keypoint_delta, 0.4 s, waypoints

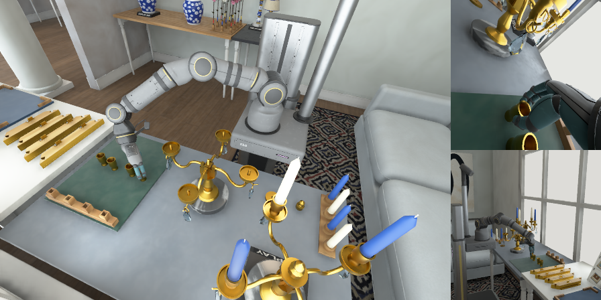R -267 611 491, 0 100 0, 42 0 -91, 24, tips 13 21 104, 20 58 105, 5 58 105. Base. Camera 656, 5 70 71, 100 -7 0

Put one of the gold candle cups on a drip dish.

R502481498507501487494501514t500507499i500497500m500497499 B500500500
